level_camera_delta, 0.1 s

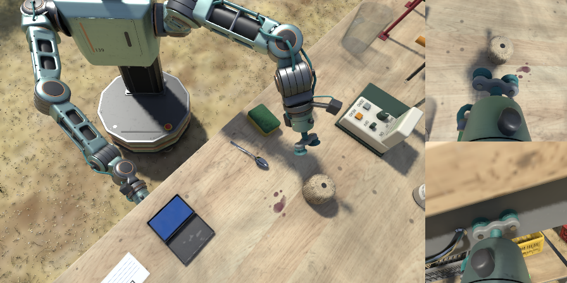R -119 796 123, 64 11 -76, -76 -1 -65, 0. L 279 575 277, 38 74 -55, -83 0 -56, 40. Camera 848, 5 89 45, 100 -6 0

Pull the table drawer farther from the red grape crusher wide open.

R471498530500500500500 L509498485496500498500
